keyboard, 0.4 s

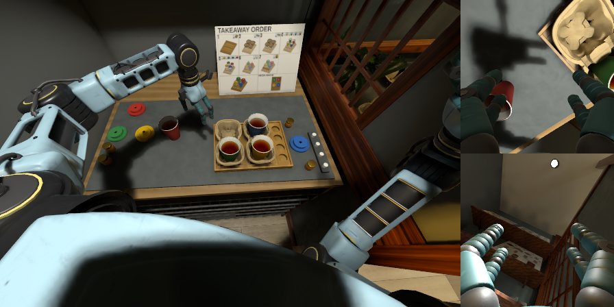R 311 61 167, -29 -94 19, 91 -33 -24, 85, tips 18 -50 131, 19 50 131, -19 50 131, -19 -50 131. L -122 458 445, 1 100 1, 74 0 -67, 88, tips 19 52 131, 19 -52 131, -19 -52 131, -19 52 131. Base. Head 17 60. Camera 1471, 0 87 50, 100 0 0

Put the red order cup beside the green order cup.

R> a1 L> a90 f3
